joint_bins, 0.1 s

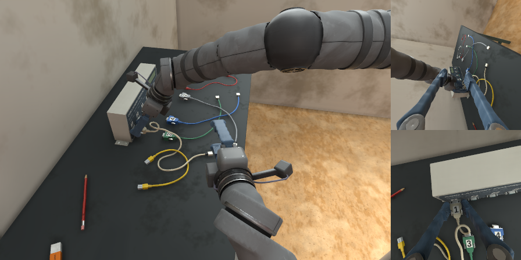R joints 97 -19 134 66 85 39 114, 768 -297 49, 52 -2 -86, -5 -100 0, 30. L joints 28 12 -36 110 -133 64 45, 504 -138 202, 25 -93 -26, -7 25 -97, 47. Camera 485 296 635, 12 -72 -69, -99 -16 0

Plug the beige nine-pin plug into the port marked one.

128 128 128 128 128 128 128 96 128 128 128 128 128 128 128 96
